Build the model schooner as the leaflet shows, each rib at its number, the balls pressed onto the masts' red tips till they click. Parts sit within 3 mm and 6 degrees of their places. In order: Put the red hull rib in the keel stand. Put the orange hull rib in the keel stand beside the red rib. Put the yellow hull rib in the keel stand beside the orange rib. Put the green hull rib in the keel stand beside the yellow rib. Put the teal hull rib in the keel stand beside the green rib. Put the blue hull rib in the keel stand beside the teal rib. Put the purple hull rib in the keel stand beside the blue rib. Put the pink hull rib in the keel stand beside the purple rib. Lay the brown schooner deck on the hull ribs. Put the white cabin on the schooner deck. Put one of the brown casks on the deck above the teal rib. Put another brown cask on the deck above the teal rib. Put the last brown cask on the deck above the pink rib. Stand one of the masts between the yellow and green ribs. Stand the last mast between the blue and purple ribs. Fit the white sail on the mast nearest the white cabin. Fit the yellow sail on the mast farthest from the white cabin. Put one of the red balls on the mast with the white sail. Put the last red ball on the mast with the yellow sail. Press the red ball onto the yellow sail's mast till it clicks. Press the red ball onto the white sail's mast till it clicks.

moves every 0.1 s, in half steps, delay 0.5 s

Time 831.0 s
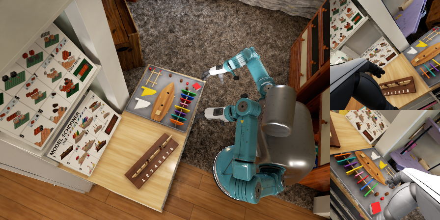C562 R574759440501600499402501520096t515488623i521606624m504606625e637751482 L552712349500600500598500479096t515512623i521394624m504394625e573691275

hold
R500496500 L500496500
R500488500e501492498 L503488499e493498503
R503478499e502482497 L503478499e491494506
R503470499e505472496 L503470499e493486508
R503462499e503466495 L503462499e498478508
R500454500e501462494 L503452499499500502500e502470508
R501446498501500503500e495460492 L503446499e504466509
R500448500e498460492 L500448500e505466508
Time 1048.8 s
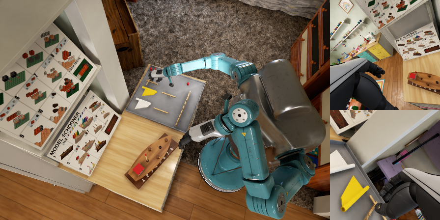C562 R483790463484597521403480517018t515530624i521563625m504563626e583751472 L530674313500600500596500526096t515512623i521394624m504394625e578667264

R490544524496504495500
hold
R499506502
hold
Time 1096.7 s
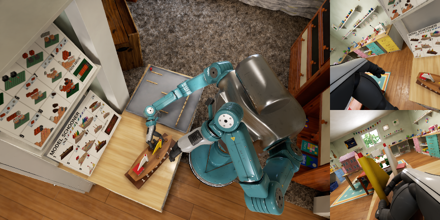C562 R494790343568542440435496424005t517532607i519558608m506545562e534770433 L520674305500600500590500544096t515512623i521394624m504394625e577667266

Rm500500506
Rt500501500m500500505
R498498503m500500504
R486492512
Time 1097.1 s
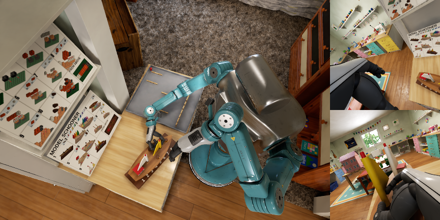C562 R495790343568542440435496424013t517527607i517565608m506544566e534770433 L520674305500600500590500544096t515512623i521394624m504394625e577667266

R472484523
R464470532
R462460535
R465460530
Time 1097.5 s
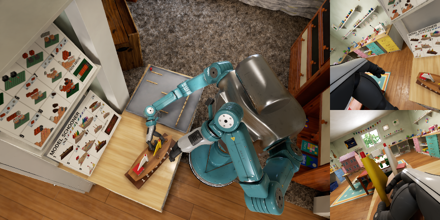C562 R494790343568542440435496424013t517527606i518566608m506544573e534770433 L520674305500600500590500544096t515512623i521394624m504394625e577667266

R475468522
R486482512
hold
hold
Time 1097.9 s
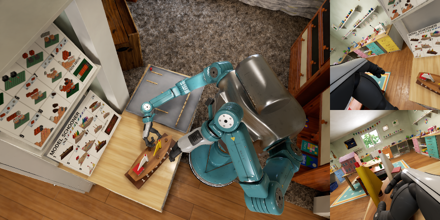C562 R489785348568542440435496424012t517528607i518566608m506544574e531768435 L520674305500600500590500544096t515512623i521394624m504394625e577667266

hold
Rt500499501i500501502m500500501
Rt501494509i499509511m499500512
Rt502479517i500524517m498509532
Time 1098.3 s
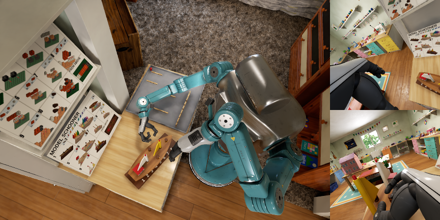C562 R484780352568542440435496424012t517528607i518566608m506544574e527765436 L520674305500600500590500544096t515512623i521394624m504394625e577667266

Rt501470516i502532514m498538546
Rt499470509i504526506m498560538
Rt498480501i504513500m500553519
Rt497490498i502507498m500527502
Rt498495498m500510499
hold
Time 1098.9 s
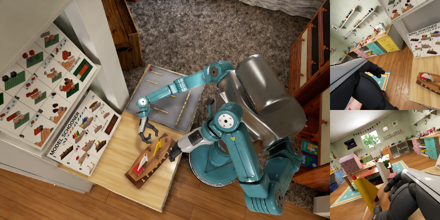C562 R484780352568542440435496424034t519515620i517583623m505546597e527765436 L520674305500600500590500544096t515512623i521394624m504394625e577667266

hold
hold
Rm500501500
hold
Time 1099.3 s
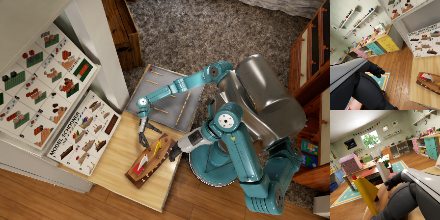C562 R484780352568542440435496424096t516490624i521602625m504603625e527765436 L520674305500600500590500544096t515512623i521394624m504394625e577667266

R498500508t500511502i500497500m500495500
R489502530501500498500t500516502i500491500m500489500
R477504556503504499500t500517501i501490500m500488500
R467506581504510498500t499513500m500488500
R465508593509518496500t499512500i500492499m500488500
R466506591513526494500t500513500i500489500m500488500
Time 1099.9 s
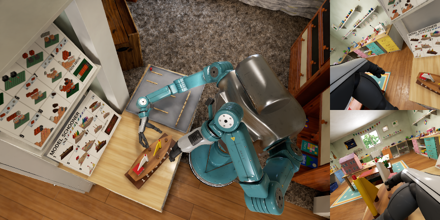C562 R484780352568542440435496424096t516488623i521603625m504606625e527765436 L520674305500600500590500544096t515512623i521394624m504394625e577667266

R472504581517532492500t500515500i500488500m500488500
R475504572517534492500i500488500m500488500
R478502564517534492500t500509500i500488500m500488500
R480504560517534492500t500507500i500488500m500488500
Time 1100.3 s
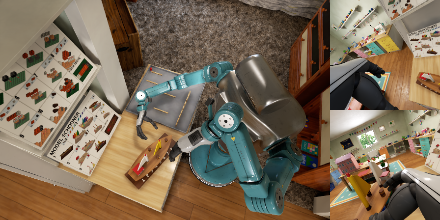C562 R479781365566543438432499427070t515507624i521592626m504592625e527763441 L520674305500600500590500544096t515512623i521394624m504394625e577667266

R480504560516534493500t500502500i500495500m500495500
R480502560516532493500t500503500i500494500m500495500e521468550
R480502560517532492500t500503499i500497499m500499499
R481502559517534492500t500500499i500498500m500499500
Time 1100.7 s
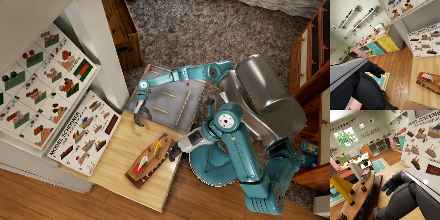C562 R472782382553547429417511445040t515522624i521577626m504577625e532759454 L520674305500600500590500544096t515512623i521394624m504394625e577667266

R481504559517534492500t500503499i500497499m500499499
R483504560516534493500t501509498i500493498m500496499
R484502561516534493500t502517496i499489497m500494498
R489502561517534492500t500497501i500503501m500501501
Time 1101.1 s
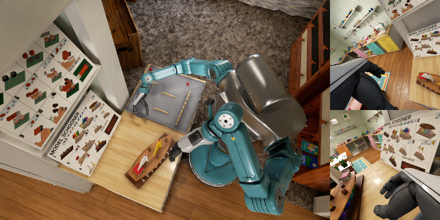C562 R467783394538554424407521469026t515527624i521568626m504568625e537754465 L520674305500600500590500544096t515512623i521394624m504394625e577667266

R489502561517534492500t499492502i500506502m500502501
R491504560517534492500
R493504561517534492500
R495504562517534492500
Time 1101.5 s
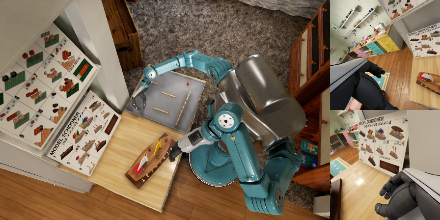C562 R462784407522561424404529495016t516533623i521562624m504565624e541746473 L520674305500600500590500544096t515512623i521394624m504394625e577667266

R496502561517534492500
R498502562517534492500
R500502561517534492500
R502504562517534492500
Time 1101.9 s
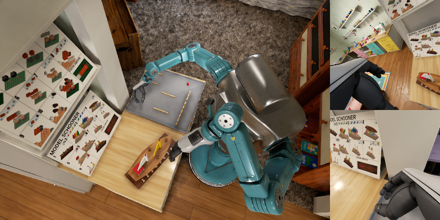C562 R459784420507569428408533522022t515529624i521566625m504566625e544739479 L520674305500600500590500544096t515512623i521394624m504394625e577667266

R503504560519534493500
R506502560519534493500
R509502559517534492500
R509504559516534493500e501488505
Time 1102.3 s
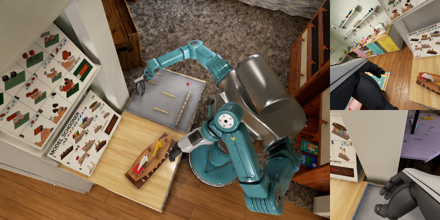C562 R458785431497577436417534545023t515528624i521566625m504566625e547736482 L520674305500600500590500544096t515512623i521394624m504394625e577667266

R510504560517534492500e500488504
R513502559517534492500e496490502
R513502559517534492500
R514504558519532493500
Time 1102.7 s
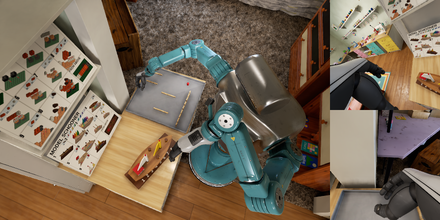C562 R459786446486585450436531570023t515528624i521566625m504566625e549735483 L520674305500600500590500544096t515512623i521394624m504394625e577667266

R514504558519532493500
R514504558517534492500
R514504558517534492500
R514506558517534492500
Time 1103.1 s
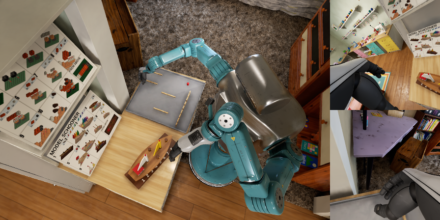C562 R461787460480591464457525587023t515528624i521566625m504566625e549734484 L520674305500600500590500544096t515512623i521394624m504394625e577667266

R514506558517534492500e478480498
R514508558517534492500e473476498
R514510558517534492500e473482495
R513514559517534492500
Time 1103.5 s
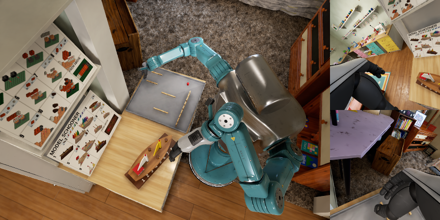C562 R464788473479596481481515597023t515528624i521566625m504566625e548732484 L520674305500600500590500544096t515512623i521394624m504394625e577667266

R514518562517532492500
R516528570517532492500
R517540569516528493500
R511548551512520496500
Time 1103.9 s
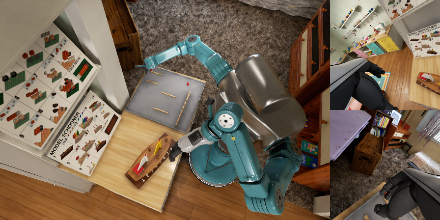C562 R467790486482598498506503600023t515528624i521566625m504566625e543729483 L520674305500600500590500544096t515512623i521394624m504394625e577667266

R507544527507512497500
R501526510
hold
hold
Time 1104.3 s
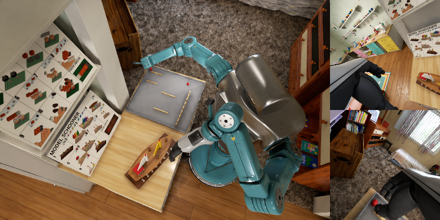C562 R470794500489598513529490595023t515528624i521566625m504566625e538729481 L520674305500600500590500544096t515512623i521394624m504394625e577667266

hold
R502504501500508500500
R504506500500514500500
R504510500500516500500
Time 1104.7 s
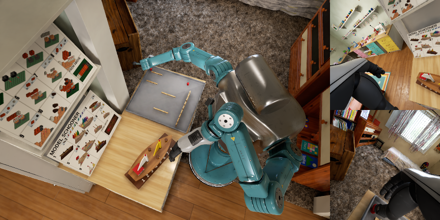C562 R471801506492598518537486592023t515528624i521566625m504566625e535736476 L520674305500600500590500544096t515512623i521394624m504394625e577667266

R503510499500516500500
R501516498
R501524498
R500528500
R500526500
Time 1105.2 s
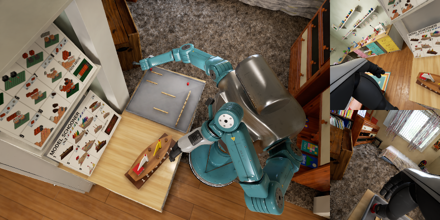C562 R472802506493598518541486590023t515528624i521566625m504566625e535738475 L520674305500600500590500544096t515512623i521394624m504394625e577667266

R500520500
R500512500
R500506500
hold
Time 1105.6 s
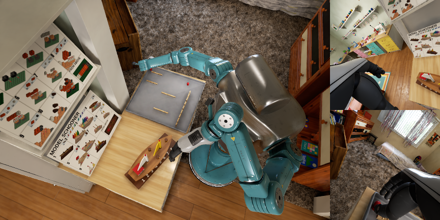C562 R472805506495598519547486587023t515528624i521566625m504566625e533741472 L520674305500600500590500544096t515512623i521394624m504394625e577667266

hold
hold
Rt500505500i500495500m500496500
hold
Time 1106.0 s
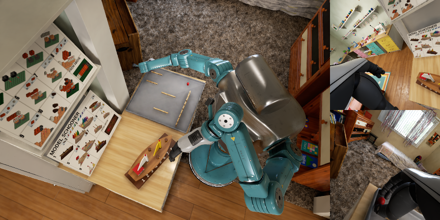C562 R472810506495598519547486587023t515528624i521566625m504566625e532743470 L520674305500600500590500544096t515512623i521394624m504394625e577667266

Rt500505500i500495500m500496500
Rt500504500i500495500m500496500
Rt500504500i500495500m500496500
Rt500499500i500499500m500496500
Rt500501500i500498499m501500500
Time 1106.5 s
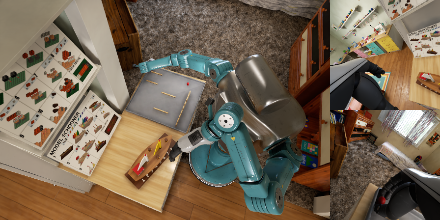C562 R472810506495598519547486587019t515530624i521564625m504564625e532744470 L520674305500600500590500544096t515512623i521394624m504394625e577667266

Rt501505498i500495498m500500499
Rt501510497i500493498m500499499
Rt501509498i500495499
hold
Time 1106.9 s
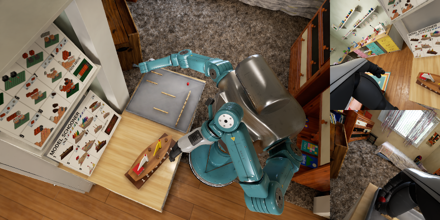C562 R472810506495598519547486587012t515533625i521560626m504560625e532743470 L520674305500600500590500544096t515512623i521394624m504394625e577667266

Ri499494498m500498499
hold
hold
hold
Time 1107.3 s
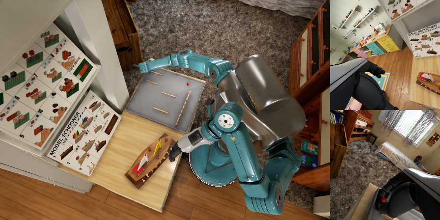C562 R472810506495598519547486587011t515534624i521559626m504560625e532743470 L520674305500600500590500544096t515512623i521394624m504394625e577667266

hold
Rt501508498
hold
R500488500i500493498
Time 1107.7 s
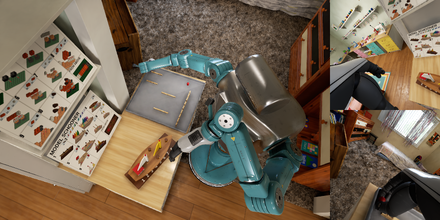C562 R472810506495598519547486587011t515534624i521559626m504560625e532743470 L520674305500600500590500544096t515512623i521394624m504394625e577667266

R500466500
R500442500t501509497
R500424500m500498499
R500426500
R500444500t501509497m500497499e505464519
R502468501i499492497e500474512
R502486501
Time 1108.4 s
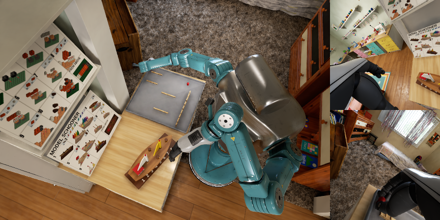C562 R472808506494598519547486587010t515534625i521559626m504560625e533742471 L520674305500600500590500544096t515512623i521394624m504394625e577667266

hold
hold
B500501499
B498506492
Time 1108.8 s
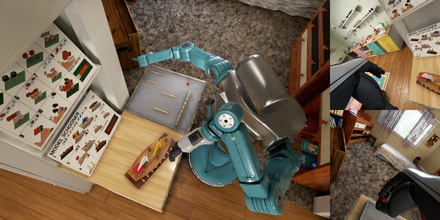C562 R472793506494598519547486587010t515534624i522559626m504560625e534734476 L520674305500600500590500544096t515512623i521394624m504394625e577667266

B496516479
B495528465
B494539452
B492547442
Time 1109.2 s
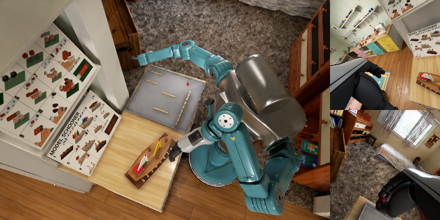C562 R472791506495598519547486587010t515534624i521558626m504559625e534732477 L520674305500600500590500544096t515512623i521394624m504394625e577667266

B491552435
B491556430
B492557428
B492555430
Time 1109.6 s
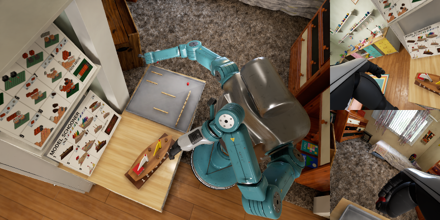C562 R485792509496598519552486584010t515534624i521558626m504559625e545732476 L521674306500600500592500539096t515512623i521394624m504394625e575667263

B492551436
B493544444
B494536454
B496526467
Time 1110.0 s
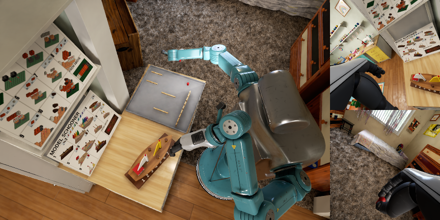C562 R533791512500598519570486570010t515534624i521558626m504559625e580732469 L523674305500600500599500517096t515512623i521394624m504394625e567667253

B497515481
hold
hold
R499502502
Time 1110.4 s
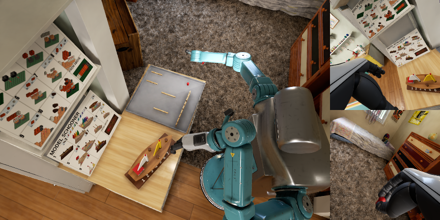C562 R573791506503598519582486556010t515534624i521558626m504559625e612732454 L524674305500600500600500498096t515512623i521394624m504394625e557667245

hold
hold
hold
hold
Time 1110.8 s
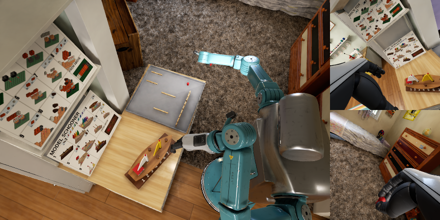C562 R583791503505598519584486552010t515534624i521558626m504559625e623732447 L524674305500600500600500493096t515512623i521394624m504394625e553667243

hold
hold
R481494481500492500500
R461488460500482500500
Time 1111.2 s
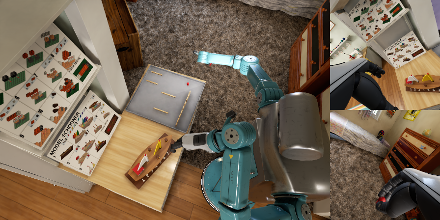C562 R583791503505598519584486552010t515534624i521558626m504559625e622732448 L524674305500600500600500493096t515512623i521394624m504394625e554667243

R443482440500474500500
R432480431500466500500
R432480431498462499500
R440482438497460501500
R445484441497460501500
